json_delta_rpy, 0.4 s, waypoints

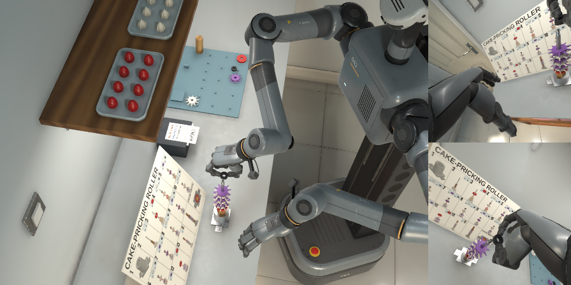R 579 82 1074, -1 2 -100, 85 -53 -2, 8, tips 17 28 107, 25 62 109, 6 45 63, -14 43 56. L 530 301 1049, 1 0 -100, -100 0 -1, 96, tips 17 13 122, 29 -106 123, 6 -107 125, -18 -107 121. Base. Camera 841 836 2437, -16 -53 -83, -96 28 1

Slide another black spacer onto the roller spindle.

{"right": {"position": {"x": 4.0, "y": 5.5, "z": -20.2}, "rotation": {"roll": 0.5, "pitch": 0.2, "yaw": 0.0}, "grip": 0.00, "thumb": {"thumb_x": 1.1, "thumb_y": 3.8, "thumb_z": -1.5}, "index": {"index_x": -1.0, "index_y": -4.9, "index_z": -2.6}, "middle": {"middle_x": 0.0, "middle_y": 0.2, "middle_z": 0.6}, "ring": {"ring_x": 0.2, "ring_y": 0.1, "ring_z": 0.0}}, "left": {"position": {"x": 0.1, "y": -0.2, "z": 0.0}}}
